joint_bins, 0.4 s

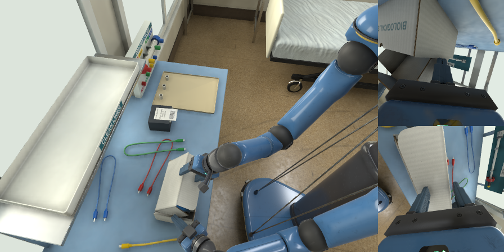R joints -34 32 92 -22 -99 126, 616 46 1054, 52 -9 -85, 84 -15 53, 58. L joints 14 17 76 64 -64 -75, 668 181 949, 65 -67 -36, 72 69 0, 0. Torso joints 723. Base. Camera 622 399 1860, 0 -58 -81, -100 0 1

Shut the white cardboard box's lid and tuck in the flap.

128 124 117 127 141 137 158 128 129 127 128 127 128 14 128 128 128 128
